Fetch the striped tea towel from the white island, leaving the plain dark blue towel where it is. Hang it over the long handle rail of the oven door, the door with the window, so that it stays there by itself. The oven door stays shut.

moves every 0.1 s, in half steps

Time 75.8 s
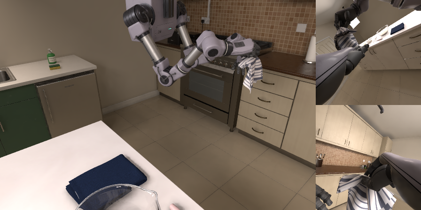C527 R613569513567565535573436479003t518536624i521556626m505553624r488543555l472540551e513603540 L617613561492594467520533592030t556396574i530357597m505347602r480356597l456381589e561606626

B490561553
B489565556
B489567558
B488569559
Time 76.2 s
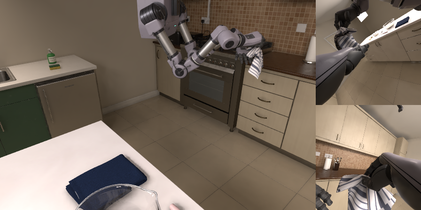C527 R637568561561565546576436491003t518536624i521556626m505553624r488543555l472540551e533603570 L633613609498594466504534594030t556396574i530357597m505347602r480356597l456381589e566606662

B487571561
B487571562
B487572563
B487574564
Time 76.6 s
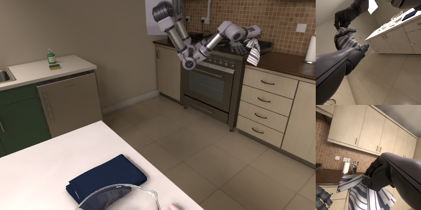C527 R653568619551565556576436506003t518536624i521556626m505553624r488543555l472540551e550603608 L641613666504594467487533593030t556396574i530357597m505347602r480356597l456381589e565606705

B488573563
B487575565
B487574564
B487574563
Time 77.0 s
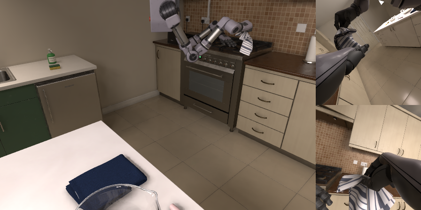C527 R659569681539565565574436520003t518536624i521556626m505553624r488543555l472540551e559603650 L637613724511594468469533589030t556396574i530357597m505347602r480356597l456381589e555606748

B487573563
B487574564
B488572562
B488570561
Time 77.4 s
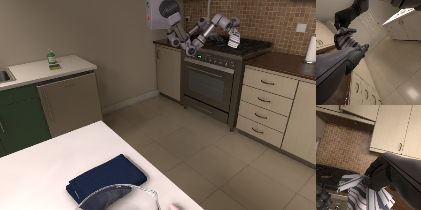C527 R653569741526565571569436534003t518536624i521555626m505553624r488543555l472540551e561603692 L623613779517594471453534581030t556396574i530357597m505347602r480356597l456381589e538606787

B488569560
B488568559
B489565556
B490563554
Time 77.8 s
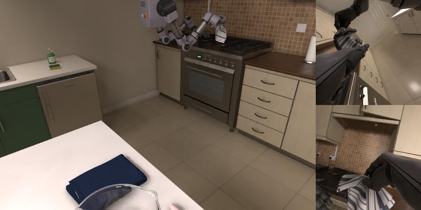C527 R637569794513565575562436545003t518536624i521555626m505553624r488543555l472540551e555603730 L601613827521594474439533572030t556396574i530357597m505347602r480356597l456381589e516606821

B490560552
B490558551
B491555548
B492553545
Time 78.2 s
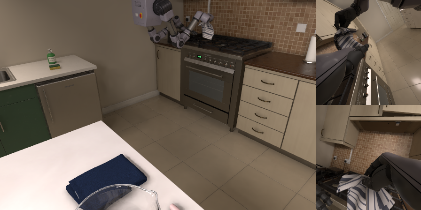C527 R616569837502565576554436554003t518536624i521555626m505553624r488543555l472540551e544603762 L576613864525594478429534562030t556396574i530357597m505347602r480356597l456381589e492606845

B493548541
B493544538
B494542536
B495538532
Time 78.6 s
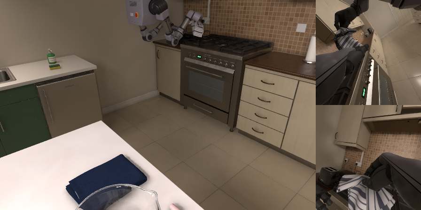C527 R596569867493565576548436560003t518536624i521555626m505553624r488543555l472540551e533603786 L553613890527594481422533553030t556396574i530357597m505347602r480356597l456381589e471606862

B495533528
B496529525
B497525522
B497520518
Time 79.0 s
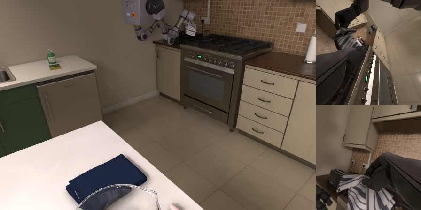C527 R582569885488565575543436563003t518536624i521555626m505553624r488543555l472540551e524603800 L537613905529594483419533548030t556396574i530357597m505347602r480356597l456381589e456606872

B498516514
B498512510
B499508506
hold
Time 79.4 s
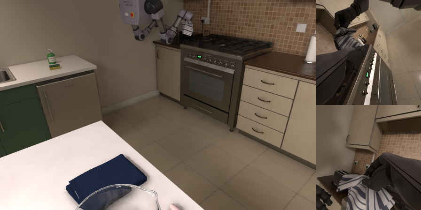C527 R576569891486565575541436564003t518536624i521555626m505553624r488543555l472540551e519603806 L531613910529594484417533546030t556396574i530357597m505347602r480356597l456381589e449606875

hold
hold
hold
hold
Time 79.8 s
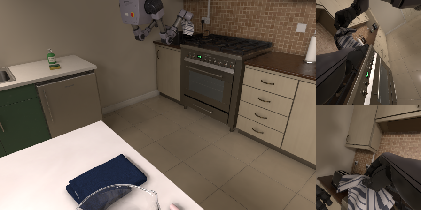C527 R576569891486565575541436564003t518536624i521555626m505553624r488543555l472540551e519603806 L531613909529594484417533546030t556396574i530357597m505347602r480356597l456381589e450606875

hold
hold
hold
hold
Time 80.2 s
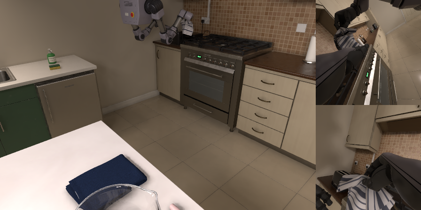C527 R576569891486565575541436564003t518536624i521555626m505553624r488543555l472540551e519603806 L531613909529594484417533546030t556396574i530357597m505347602r480356597l456381589e450606875

R500504500 L500504500
R500510500e500510500 L500510500e500510500
R500518500e502518501 L500518500e500518500
R500522500e501524502 L500522500e502526501
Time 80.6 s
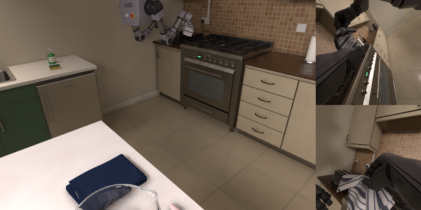C527 R576571891486565574541436564003t518536624i521555626m505553624r488543555l472540551e519605806 L531616909529594484417533546030t556396574i530357597m505347602r480356597l456381589e449608875

R500526500e502530501 L500528500e500530500
R500534500e500536500 L500534500e500536500
R500540500e500540500 L500540500e500540500
R500548500e499544498 L500546500e498542499
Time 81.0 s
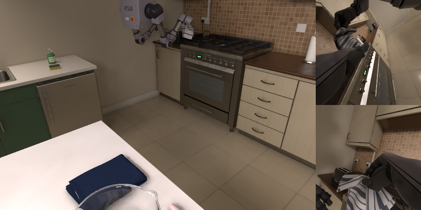C527 R576579891486565575541436564003t518536624i521555626m505553624r488543555l472540551e519612806 L531624910529594484417533546030t556396574i530357597m505347602r480356597l456381589e449615875

R500552500e497546495 L500552500e497544497
R500550500e497544497 L500550500e499544498
R500542500e501542498 L500544500e500542500
R500540500e500542500 L500542500e500542500
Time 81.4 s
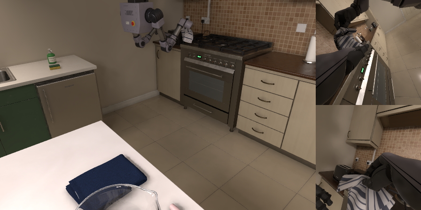C527 R576590891486565575541436564003t518536624i521555626m505553624r488543555l472540551e519622805 L531635910529594484417533546030t556396574i530357597m505347602r480356597l456381589e449625875

R500540500e500542500 L500540500e500542500
R500540500e500540500 L500540500e500542500
R500540500e500540500 L500540500e500540500
R500540500e500540500 L500540500e500540500
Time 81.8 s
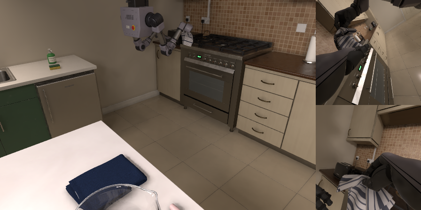C527 R576599891486565575541436564003t518536624i521555626m505553624r488543555l472540551e519631805 L531644910529594484417533546030t556396574i530357597m505347602r480356597l456381589e449634875

R500540500e500540500 L500542500e500540500
R500540500e502540501 L500540500e500540500
R500540500e502542501 L500540500e500542500
R500540500e500542500 L500540500e500542500
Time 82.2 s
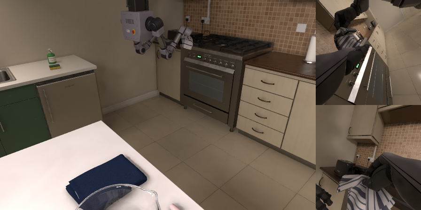C527 R576608891486565575541436564003t518536624i521555626m505553624r488543555l472540551e519640805 L531652909529594484417533546030t556396574i530357597m505347602r480356597l456381589e449643875

R500540500e502540501 L500540500e500542500
R500542500e501542498 L500542500e500542500
R500542500e500542500 L500542500e500542500
R500542500e500542500 L500542500e500542500
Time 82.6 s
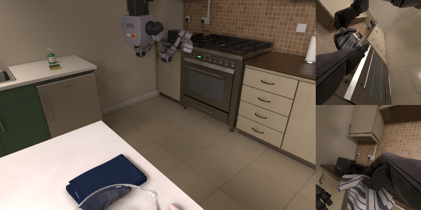C527 R576617891486565575541436564003t518536624i521555626m505553624r488543555l472540551e519649805 L531662909529594484417533546030t556396574i530357597m505347602r480356597l456381589e449652875

R500540500e502540501 L500540500e500540500
R500538500e502540501 L500538500e500540500
R500542500e500542500 L500542500e500542500
R500540500e500542500 L500542500e500542500
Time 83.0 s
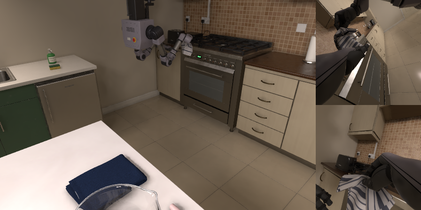C527 R576626891486565575541435564003t518536624i521555626m505553624r488543555l472540551e519658805 L531671909529594484418533546030t556396574i530357597m505347602r480356597l456381589e449661875

R500544500e500542500 L500544500e500542500
R500540500e500540500 L500540500e500540500
R500540500e500540500 L500540500e500540500
R500538500e502540501 L500538500e500540500
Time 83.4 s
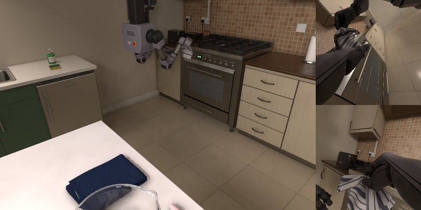C527 R576635891486565575541436564003t518536624i521555626m505553624r488543555l472540551e519667805 L531679909529594484417533546030t556396574i530357597m505347602r480356597l456381589e449670875

R500540500e502542501 L500540500e500542500
R500542500e500542500 L500542500e500542500
R500542500e500542500 L500542500e500540500
R500540500e500540500 L500540500e500540500
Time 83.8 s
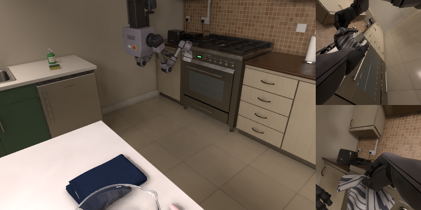C527 R576644891486565575541436564003t518536624i521555626m505553624r488543555l472540551e519676805 L531688909529594484417533546030t556396574i530357597m505347602r480356597l456381589e449679875

R500540500e500542500 L500540500e500542500
R500542500e500542500 L500542500e500542500
R500542500e500542500 L500542500e500542500
R500542500e500542500 L500542500e500542500
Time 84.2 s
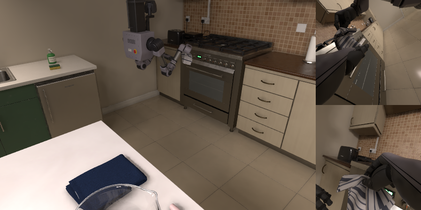C527 R576653891486565575541436564003t518536624i521555626m505553624r488543555l472540551e519685805 L531697909529594484417533546030t556396574i530357597m505347602r480356597l456381589e449688875

R500540500e500542500 L500542500e500542500
R500540500e502542501 L500542500e500542500
R500540500e500542500 L500540500e500542500
R500540500e502540501 L500538500e502540501
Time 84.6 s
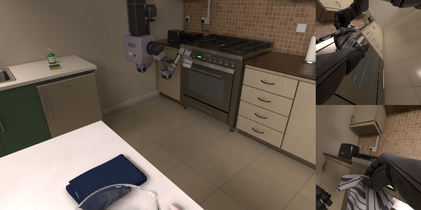C527 R576662891486565575541435564003t518536624i521555626m505553624r488543555l472540551e519694806 L531706909529594484417533546030t556396574i530357597m505347602r480356597l456381589e449697875

R500536500e502540501 L500536500e502540501
R500528500e505536505 L500528500e503538503
R500522500e503528503 L502522501e503530503
R502518501e502518501 L502516501e502518501
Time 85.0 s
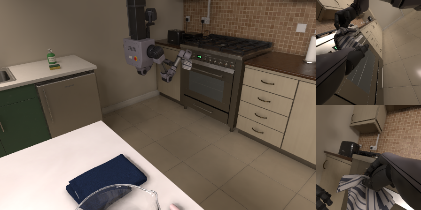C527 R576668891486565575541435564003t518536624i521555626m505553624r488543555l472540551e519702806 L531712909529594484417533546030t556396574i530357597m505347602r480356597l456381589e450705876

Re501508498 L500510500e500508500
R500504500
hold
hold
R500502500
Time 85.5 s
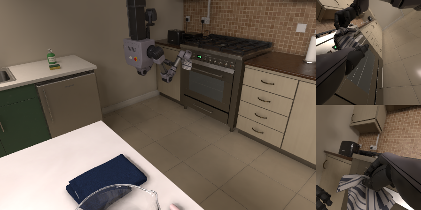C527 R576668891486565575541436564003t518536624i521555626m505553624r488543555l472540551e519703806 L531713909529594484417533546030t556396574i530357597m505347602r480356597l456381589e449706875

hold
hold
hold
hold
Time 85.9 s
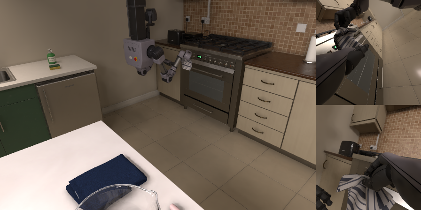C527 R576668891486565575541436564003t518536624i521555626m505553624r488543555l472540551e519703806 L531713909529594484417533546030t556396574i530357597m505347602r480356597l456381589e449706875

hold
hold
hold
hold
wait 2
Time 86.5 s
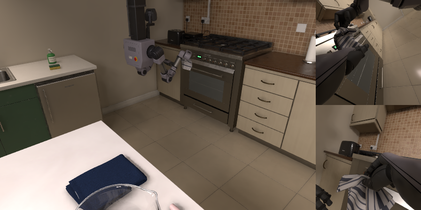C527 R576668891486565575541436564003t518536624i521555626m505553624r488543555l472540551e519703806 L531713909529594484417533546030t556396574i530357597m505347602r480356597l456381589e449706875

hold
hold
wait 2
R510502503 L511500497
R523504507502502499500 L525502493500502500500
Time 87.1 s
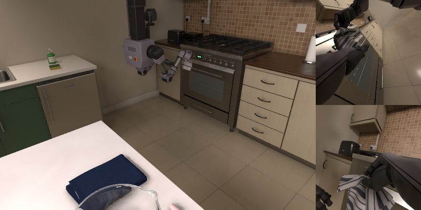C527 R577669892486565575541435564003t518536624i521555626m505553624r488543555l472540551e520703806 L532713909529594483418533546030t556396574i530357597m505347602r480356597l456381589e450706875

R539504509 L543502489
R551506512503504497500 L554504486500502500500
R560506517505504497500 L568504482500504500500
R569510522505504497500 L577506478500504500500
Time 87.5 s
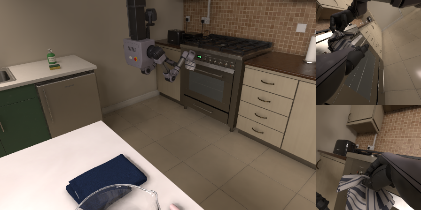C527 R589670895489563577542433561003t518536624i521555626m505553624r488543555l472540551e528701804 L545714905528594482419533548030t556396574i530357597m505347602r480356597l456381589e461702872

R575510521505506495500 L581504477502504499500
R573510521505506495500 L579504479502504499500
R563510520505506495500 L569504482500504500500
R554508515 L558504485500504500500
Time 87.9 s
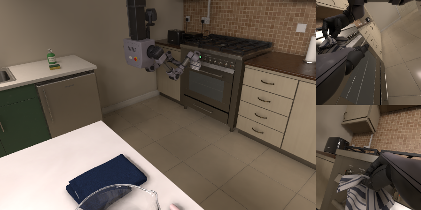C527 R604672899493560579542429557003t518536624i521555626m505553624r488543555l472540551e538696804 L561715901528594482420533550030t556396574i530357597m505347602r480356597l456381589e473694870

R538506511503504497500 L543504489
R527502508 L527502491
L514500496
R504500501
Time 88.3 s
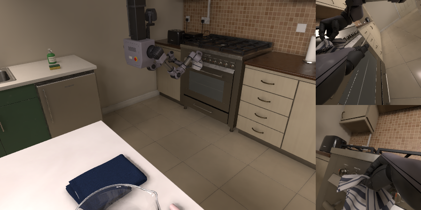C527 R609673901495560580542429556003t518536624i521555626m505553624r488543555l472540551e542693804 L567716899528594482421533551030t556396574i530357597m505347602r480356597l456381589e478690870

hold
hold
hold
hold
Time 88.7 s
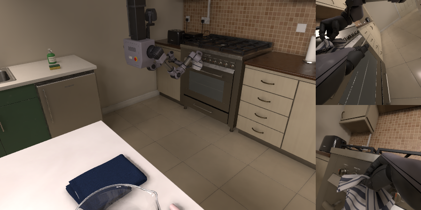C527 R609673901495560580542428556003t518536624i521555626m505553624r488543555l472540551e542693804 L567716899528594482421533551030t556396574i530357597m505347602r480356597l456381589e478690870

hold
hold
hold
hold
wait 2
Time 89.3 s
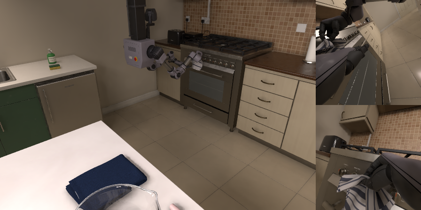C527 R609673901495560580542428556003t518536624i521555626m505553624r488543555l472540551e542693804 L567716899528594482421533551030t556396574i530357597m505347602r480356597l456381589e477691870

L509502505
L522504510
L534502518
L543502525501502498500
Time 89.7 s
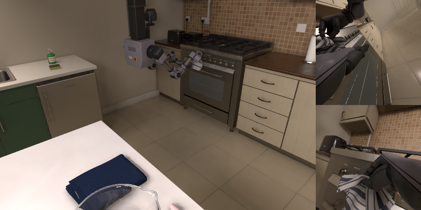C527 R609673901495560580542429556003t518536624i521555626m505553624r488543555l472540551e542693804 L571716901528594482421533551030t556396574i530357597m505347602r480356597l456381589e480687873

L544504527
L542504527
L537502523
R500500500 L531502523
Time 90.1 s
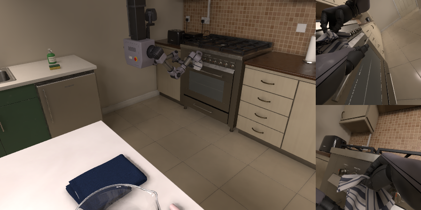C527 R609673901495560580542428556003t518536624i521555626m505553624r488543555l472540551e542693804 L580717907528594481421534552030t556396574i530357597m505347602r480356597l456381589e486676882

L522502519
L515502513
R500508500 L507502504
R500520500
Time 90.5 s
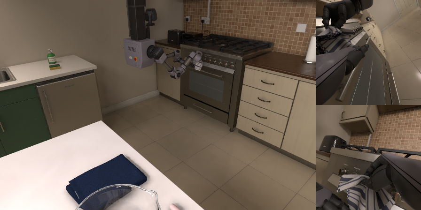C527 R609673901495560580542428556003t518536624i521555626m505553624r488543555l472540551e542693804 L584717910528594482421534552030t556396574i530357597m505347602r480356597l456381589e489669887

R501532502502500501500 L500500500
R501536502
R503540503
R503542503
